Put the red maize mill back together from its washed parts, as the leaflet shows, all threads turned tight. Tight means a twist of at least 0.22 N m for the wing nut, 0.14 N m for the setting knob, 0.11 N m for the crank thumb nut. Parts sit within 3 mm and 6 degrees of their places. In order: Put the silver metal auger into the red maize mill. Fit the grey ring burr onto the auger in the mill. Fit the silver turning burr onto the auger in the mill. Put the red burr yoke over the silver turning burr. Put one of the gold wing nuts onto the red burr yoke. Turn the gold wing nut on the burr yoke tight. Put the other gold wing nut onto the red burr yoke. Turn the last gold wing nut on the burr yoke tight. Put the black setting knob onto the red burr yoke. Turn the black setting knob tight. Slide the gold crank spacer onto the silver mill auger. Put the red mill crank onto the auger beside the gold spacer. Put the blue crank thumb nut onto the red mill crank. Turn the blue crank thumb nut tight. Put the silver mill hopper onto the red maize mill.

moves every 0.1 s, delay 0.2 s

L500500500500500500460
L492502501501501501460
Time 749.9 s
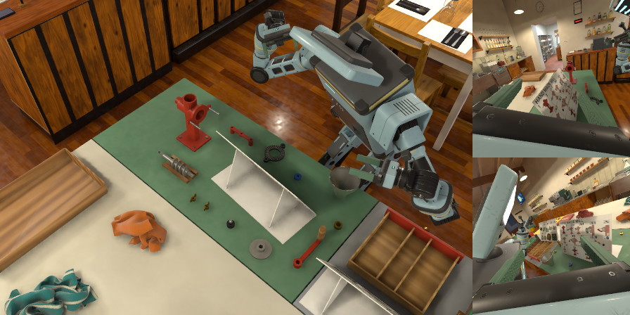C550 R546775617509507401405530493110e532847679 L595778476409508542541542581110e686837471

L479504502502502502460
L468509505504505504460
L461514508506508506470
L458518510507508505500
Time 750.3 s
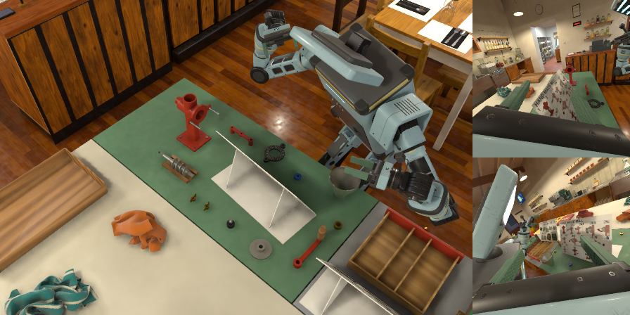C550 R546775617509507401405530493110e532847679 L587780477411504546543540581066e684836470

L459519512506508503500
L461516511503507500500
L463511510501505497500
L466504509499502495500e474487488
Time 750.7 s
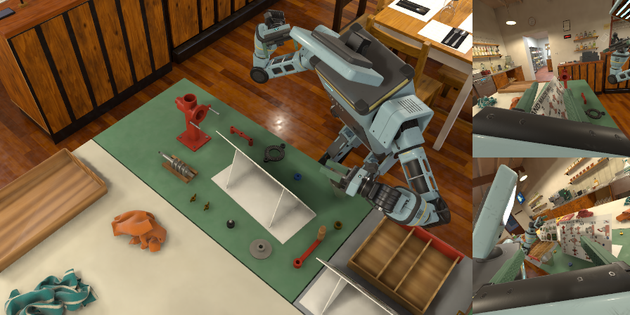C550 R546775617509507401405530493110e532847679 L569788482417496556551536578050e674837467

L469497508498501493500
L472492506497500493500
L476490504497499493500
L484492503498499495500
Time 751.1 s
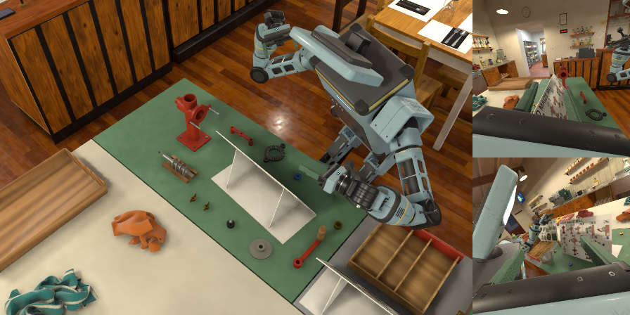C550 R546775617509507401405530493110e532847679 L555788485419505558557533576050e662829462

hold
hold
hold
hold
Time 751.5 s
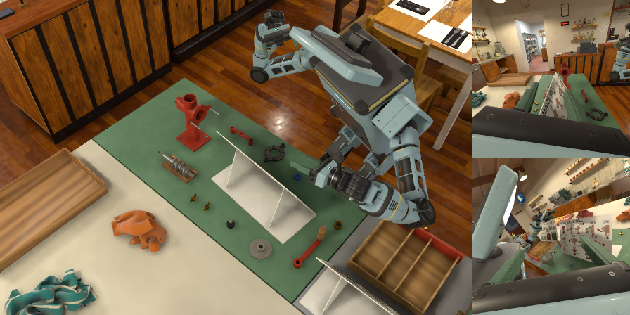C550 R546775617509507401405530493110e532847679 L551786486419509558557532576050e658826460

R483506500502502500460
R466513499505504501460
R453519497508506502460
R446522495509507502460e503501503
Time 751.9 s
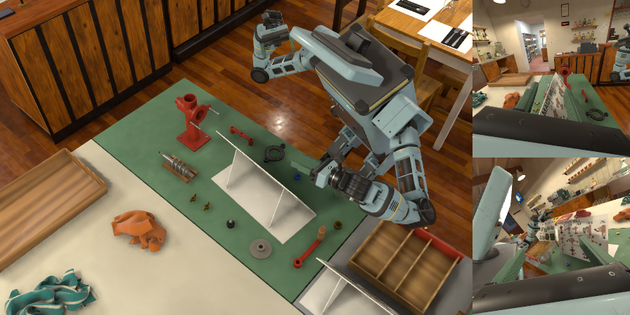C550 R539778617506510401404530497090e533849679 L551786486419509558557532576050e658826460

R449526489510508502460e502501501
R457530481511509502460e502501501
R466534472512510503467e501502499
R474537464513511503500e500502496 L500500500
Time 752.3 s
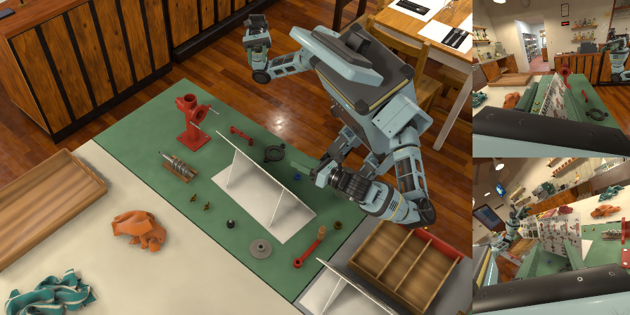C550 R518790612495526403404526512033e534849680 L551786486419509558557532576050e658826460

R480539459514512503500e498500493
R484540456514512503500e495499488
R485540455514511503500e492500482
R484540456513510503500e491500476
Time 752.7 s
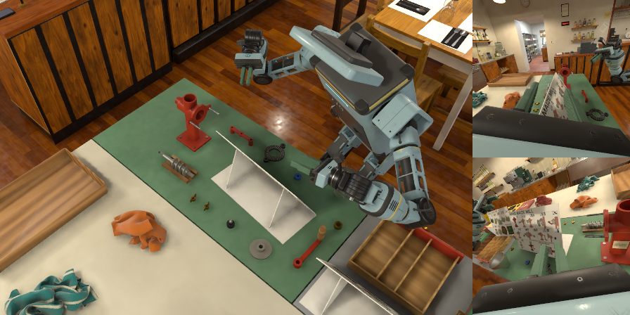C550 R508807595479545413407517532014e533850676 L551786486419509558557532576050e658826461

R483539457512510503500e493501472
R482539458512510503500e494502468
R481537460510508503500
R481534463508506502500
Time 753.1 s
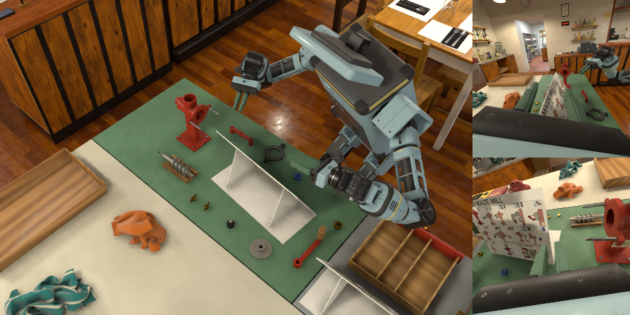C550 R500825576465559427412506547014e530850665 L551786486419509558557532576050e658826460

R484527470505504501500
R488520478
R493510488
R498503496
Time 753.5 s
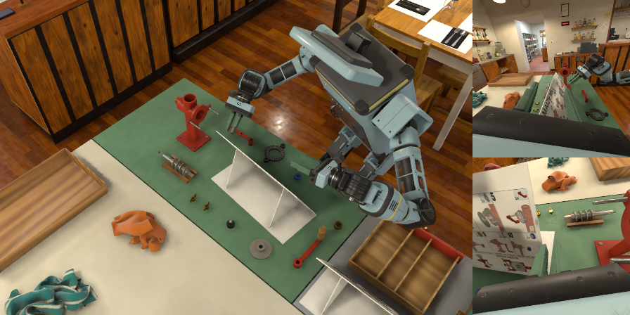C550 R493838563460565435415500552014e530852655 L551786486419509558557532576050e658826460

hold
hold
R492506495500501500500
R485513489500502500500
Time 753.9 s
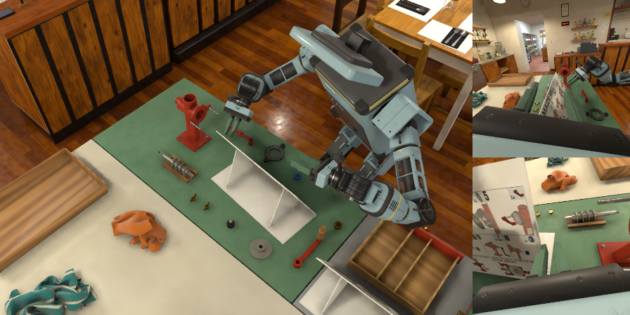C550 R493839562460564435415500552014e530852654 L551786486419509558557532576050e658826460

R488512485
R497507483
R507503483
R514501482
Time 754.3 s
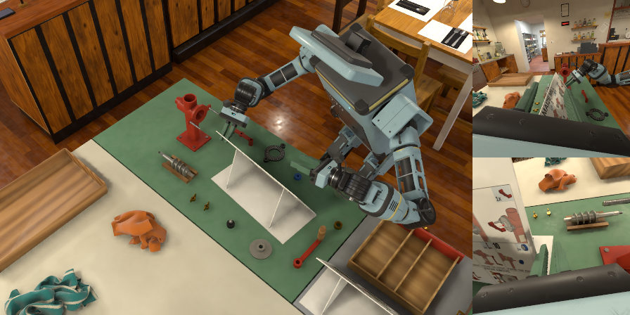C550 R488843556459564436416500554014e531853650 L551786486419509558557532576050e658826460

R517500481
R518500481
R518500482
R516500483
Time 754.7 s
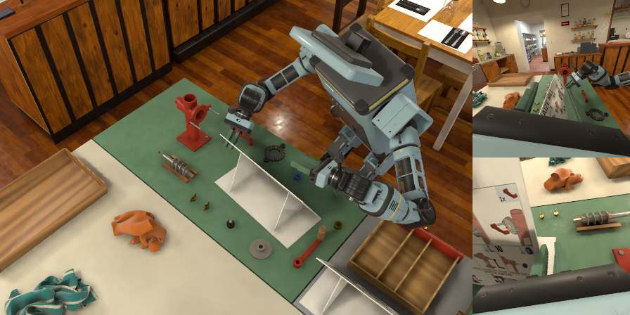C550 R495844548459564436416500554014e532853643 L551786486419509558557532576050e658826460

R510500489
R503500496
hold
hold
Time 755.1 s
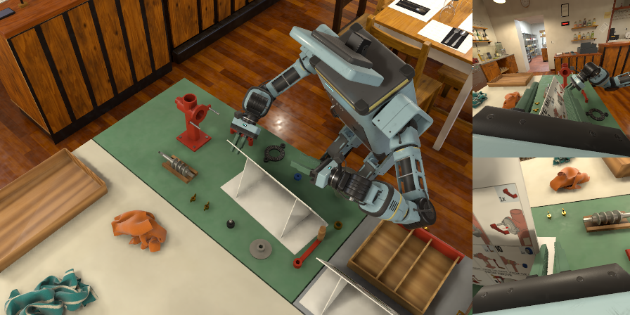C550 R500844543459564436416500554014e533854639 L551786486419509558557532576050e658826460

R503491511 L494503490491495504512
R505481524500501501500 L487505480481491508500
R498475535500501503500 L485505474474488511500
R488473540500501504500e492493525 L484505470470486513500
R479469539500501506500 L486503467467485513500
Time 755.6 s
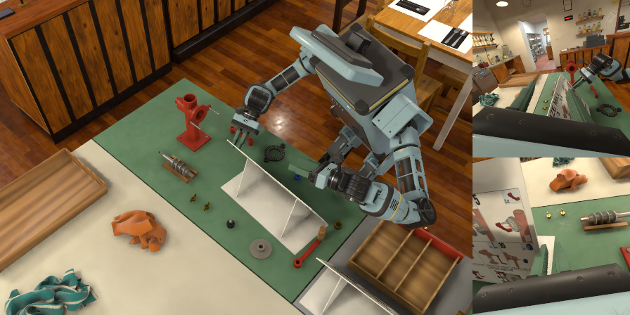C550 R501838550457564436416499555014e530852645 L548787480413513548547550572062e657825460

R474465535499502506500 L488500465466486512500
R472459530498503506500 L490496464463486511500
R473456526498504506536 L491492464460485511500
R476455525497506506500 L495488467459486511500
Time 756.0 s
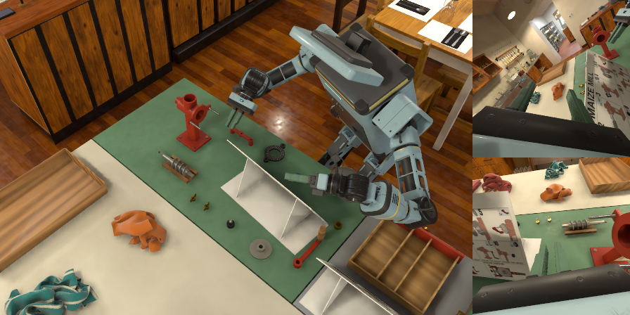C550 R491823566451559436418493557014e525845654 L542788465403513522521588543062e658824460

R480456526496507505500 L498486471460487510500
R488460528495507504500 L500483475461487508500
R496465532495507503500e495488510 L501480478461487508500
R506471536494508502500e497489520 L502476482459488508500
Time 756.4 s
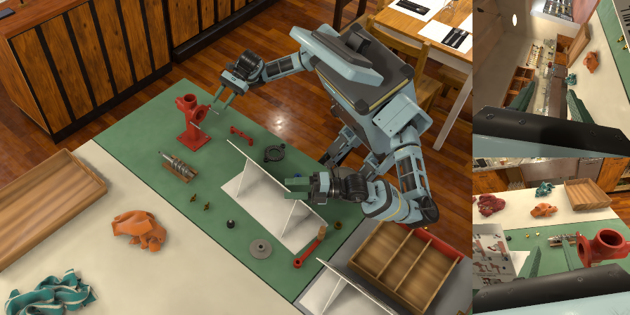C550 R481804578440551438424489564050e521836658 L540782452400503497503599485062e659822459

R514477539493508501500e500487531 L504473485456488507500
R520482540493508500500e502486538 L506472491457488506500
R522486538494508499500e504486538 L506474497459488506500
R520489531495506499500e505486534 L506473502458489506500
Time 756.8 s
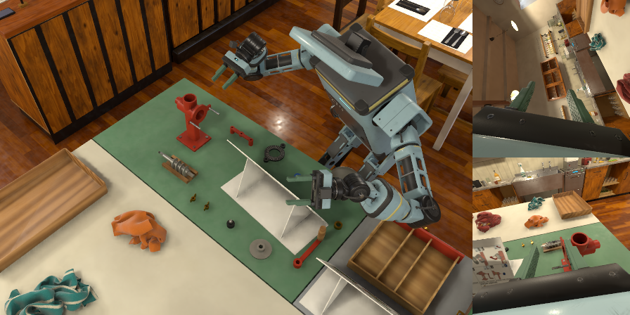C550 R485792594432544441432494574050e520831670 L541771444403484483502569428062e660820459

R515492522497504499500e505487529 L507472507457490506500
R508497512e504492518 L507475512459490506500
L506477517461491506500
R499501500500500500500 L505481522460492505500
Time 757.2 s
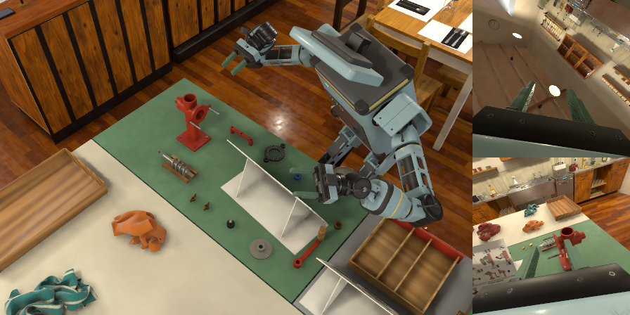C550 R493787606428540444439500579050e522826682 L544759446408465485512512401062e660818459

R499500499 L506483526458492505500
L506486531458493505500
L505490534459494505500
L504496536459495504500
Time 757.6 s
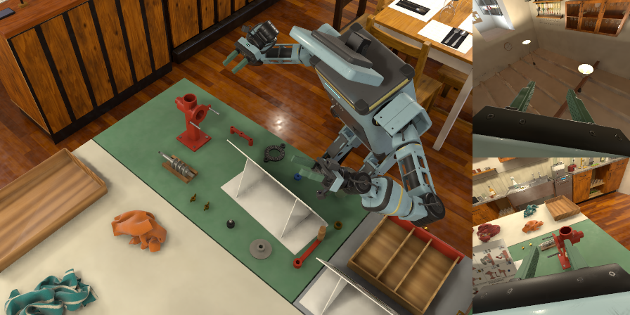C550 R493787606428540444439500579050e522826682 L546751457412452500525453415062e662815458

L503501539458496504500
L503506539458497503500
L502512538459498502500
L502518536459498501500
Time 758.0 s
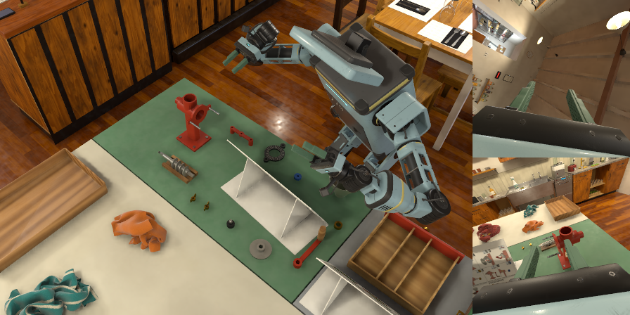C550 R493787606428540444439500579050e522826682 L548750473414455525534414462062e664809457

L501523534459499499500
L501526529461499498500
L502529524463499496500
L502534518462498494500
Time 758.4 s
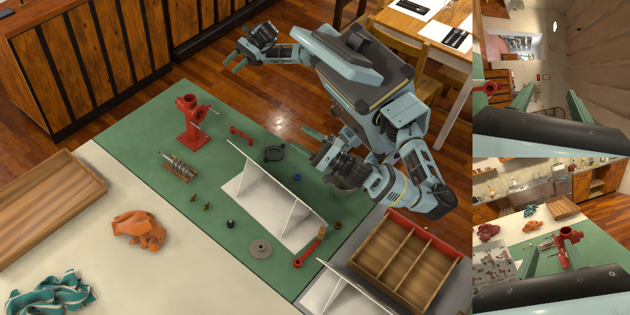C550 R493787606428540444439500579050e522826682 L549759489414478545535408520062e667801457

L502537511461496492500
L503536503463494489500
L504532494466491488500
L507526484468485488500
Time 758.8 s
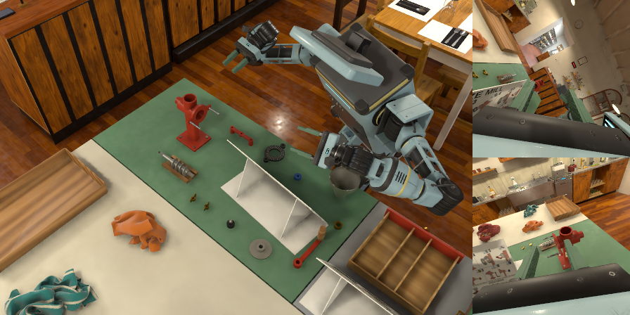C550 R493787606428540444439500579050e522826682 L550774495412514545524432569062e669795458

L510518476471480489500
L513506472478476492500
L515496473485474495500
L516489477490475499500
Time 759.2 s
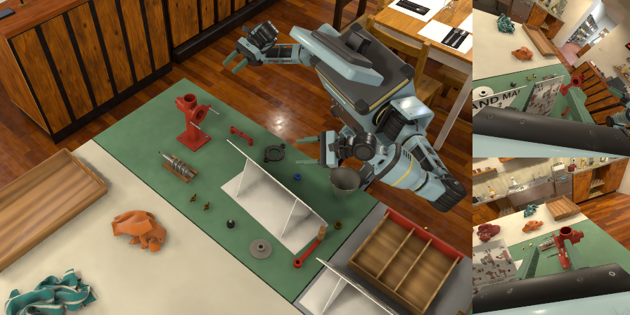C550 R493787606428540444439500579050e522826682 L554784487410543509494468595062e669791458

L515487482494479502500
L509491490498488503500
L503497497499496501500
L500500500
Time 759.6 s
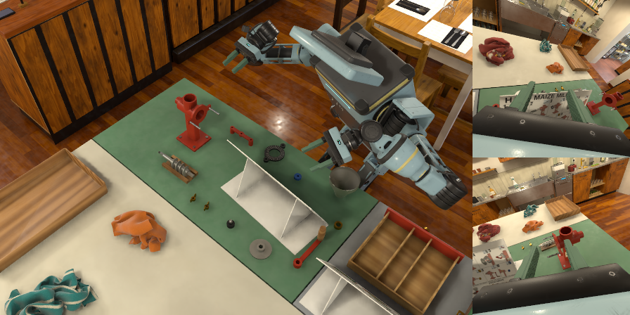C550 R493787606428540444439500579050e522826682 L561779478413542473462480590062e669789459

L499500501500500500500
hold
hold
hold
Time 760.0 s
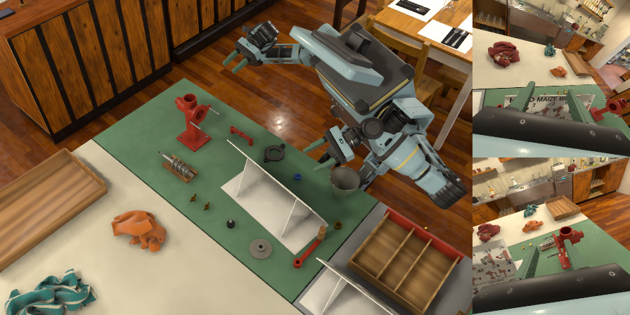C550 R493787606428540444439500579050e522826682 L561779478414541471461480590062e668789458

B501499500
B502496499
B503492499
B505489498
B506487497
B508484497
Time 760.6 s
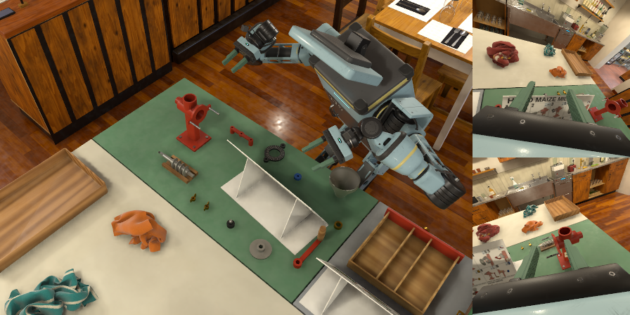C550 R491787608427540444439500579050e520826685 L559779479413541472461480590062e665789460

B509481497
B510479496
B511477496
B512474495
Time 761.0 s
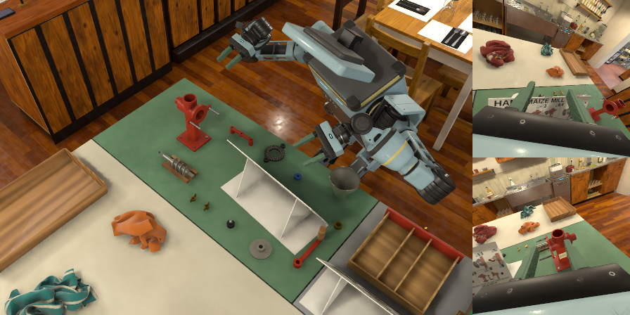C550 R485787615427540445440500580050e514826691 L551779485413541473462480590062e657789465

B513472495
B514470495
B515468494
B516466494
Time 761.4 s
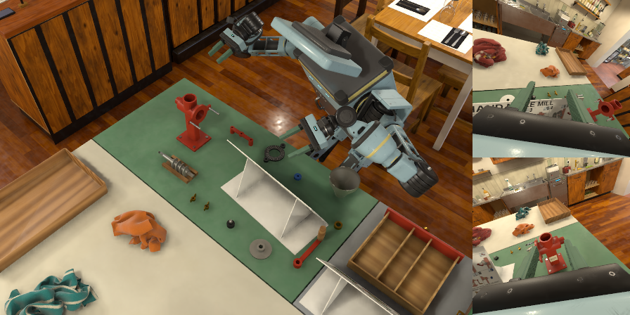C550 R475787625426540446441500581050e504826701 L539779494413541474463480591062e644789473

B517465494
B517464493
B517463493
B518462493
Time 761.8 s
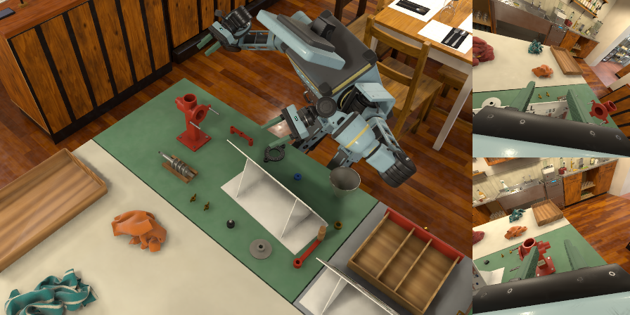C550 R461787638425540448443500582050e493826714 L523779506412541476465480592062e628789484

B518461493
B518461493
B518461493
B518461493
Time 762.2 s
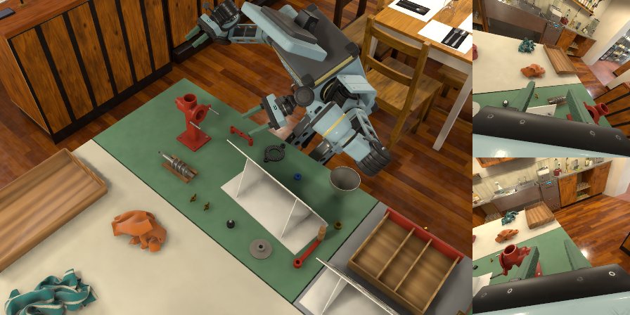C550 R447787653424541449444500583050e480826729 L506779520412541478467480592062e610789495

B518461493
B518462493
B518463493
B517464493
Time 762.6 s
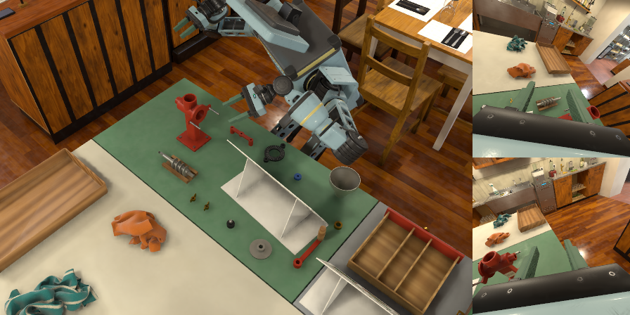C550 R433787669423541451446500584050e468826744 L489779535411541479469480593062e593789508

B516465494
B516467494
B515468494
B514470494
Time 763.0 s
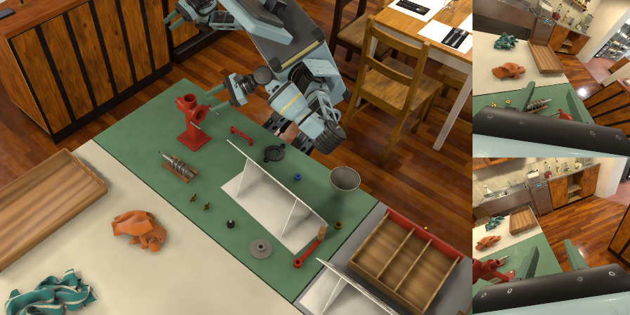C550 R421787684422541452448500585050e457826758 L474779549411541481471480594062e577789519

B513472495
B512475496
B511477496
B510479496
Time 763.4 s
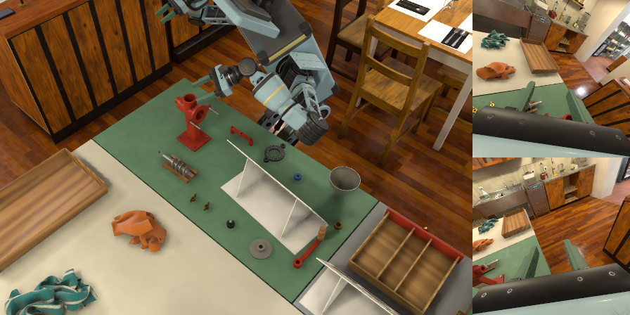C550 R411787696421540454449500586050e449826769 L461779560411541483473480594062e565789528

B508482497
B507484497
B506487498
B505490498
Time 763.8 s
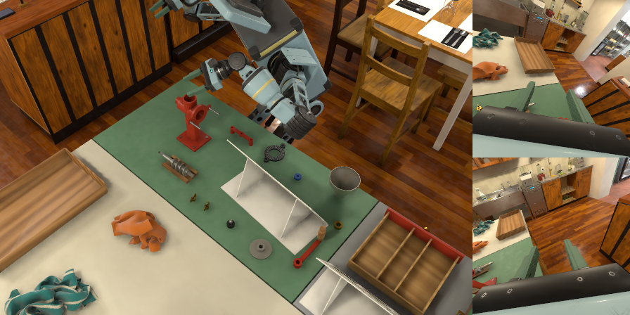C550 R404787705421541455450500587050e443826777 L453779568411541484474480594062e557789535

B503493499
B502496499
hold
hold
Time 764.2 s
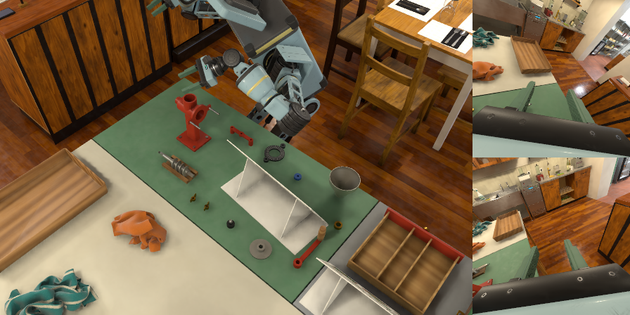C550 R401787709420541455451500587050e441826780 L450779572410541484474480595062e553789537

L497517493497502494500
L494534488493505488500
L491546484489508482500
L491551482487511477500
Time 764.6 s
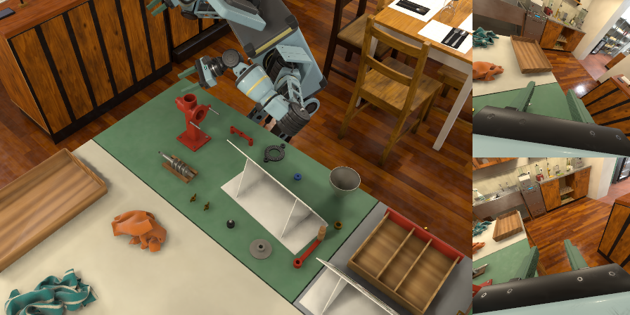C550 R401787709420540455451500587050e441826780 L449784570413547485475485596062e553790537

L492553482487514475500
L493552482488516474500e482501501
L494550483489518473500e479500501
L494549483490520473500e473500503
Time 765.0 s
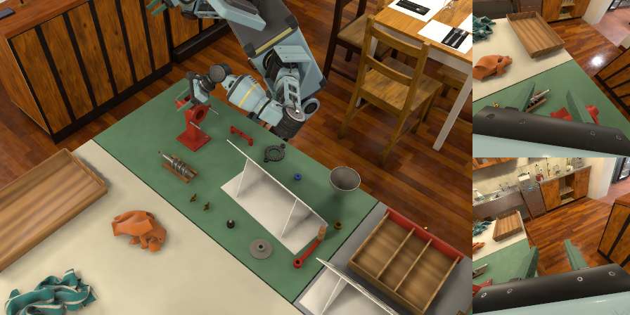C550 R401787709420540455451500587050e441826780 L445807562431572488493509599062e547792537

L495550483492521474500e470502504
L495549483494522475500
L495550483496522476500
L495551484498522477500
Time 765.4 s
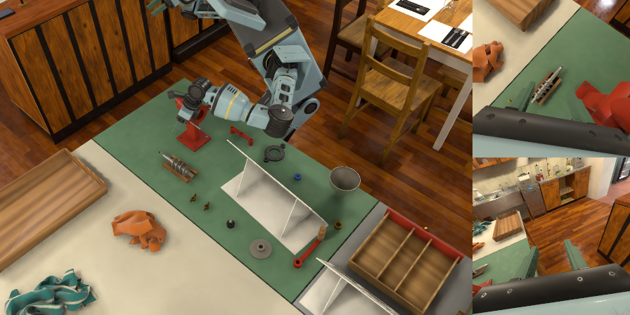C550 R401787709420540455451500587050e441826780 L443828555463593494529518594062e535793538

L495551485499520480500
L495549487500516484500
L497541492500509491500
L499531497500503497500e492508503
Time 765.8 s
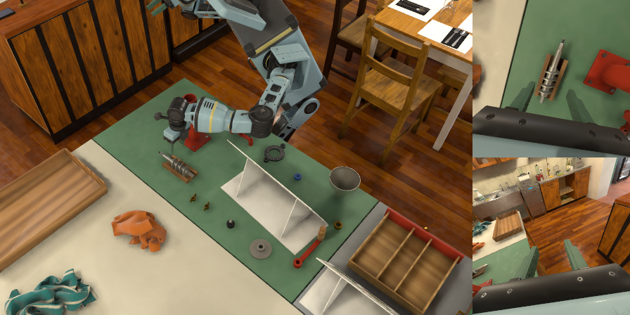C550 R401787709420541455451500587050e441826780 L441851548494600500561504579062e519799543

L500517500
L500505500
hold
hold
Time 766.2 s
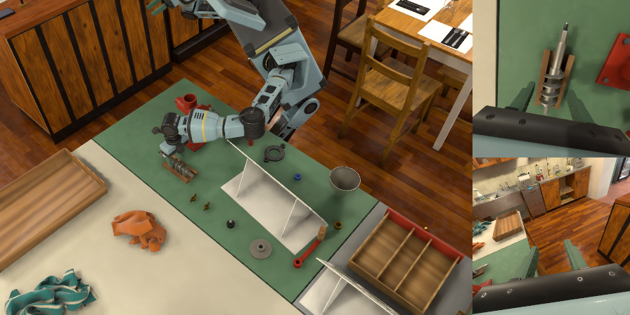C550 R401787709420540455451500587050e441826780 L441862547500600500565500576062e517801544

L503504500500499500500
L505509500500497500500
L503513500
L501514500
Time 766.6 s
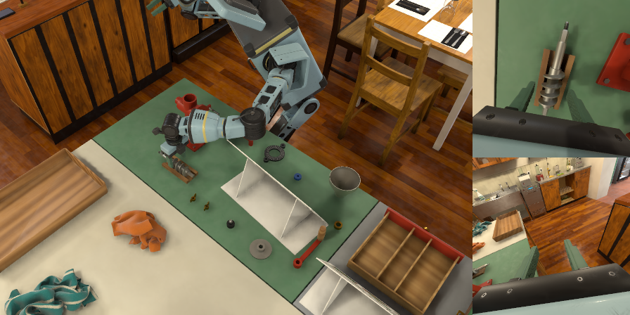C550 R401787709420540455451500587050e441826780 L442864546500600500563500577062e518802543

L501516499
L500516498
L499514499
L500512501
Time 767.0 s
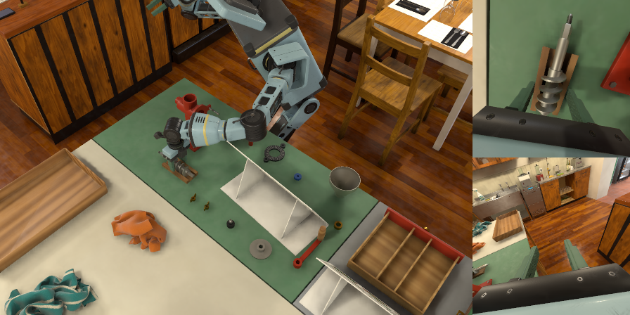C550 R401787709420541455451500587050e441826780 L442870546500600500563500578062e518804543

L500507501
hold
L500501499500500500460
L500501499500500500460
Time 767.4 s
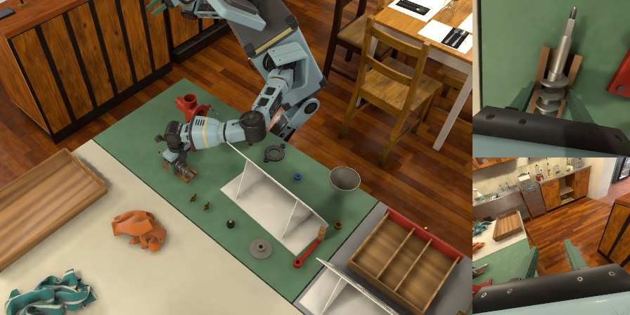C550 R401787709420540455451500587050e441826780 L442873546500600500563500578062e518806544

L500502500500500500460
L500502500500500500460
L500502500500500500490
L500501500500500500490
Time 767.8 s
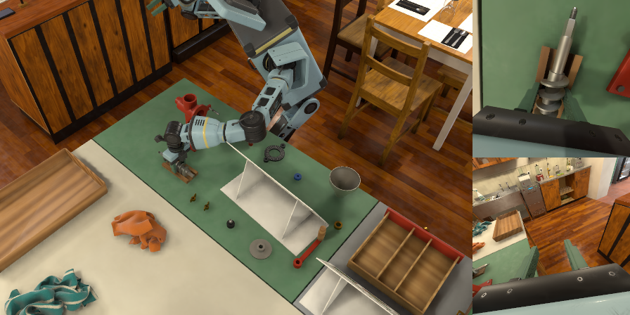C550 R401787709420540455451500587050e441826780 L442873546500600500563500578046e518806544

L500501500500500500490
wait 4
L500485500
L502467499500499500500
L506449497503495501500
L513440496506491500500
L518439493508487500500
